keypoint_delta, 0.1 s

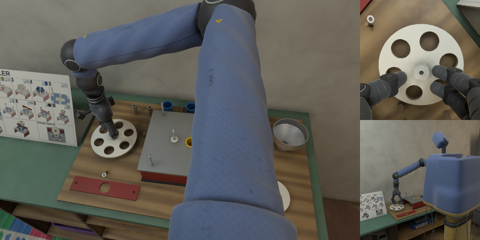R -306 806 585, 0 100 0, -54 0 84, 39, tips 0 -33 176, 15 29 178, -15 28 178. Camera 907, -3 79 61, 100 4 0

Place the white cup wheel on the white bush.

R500520500497499505502499497t500502500i500500500m500500500
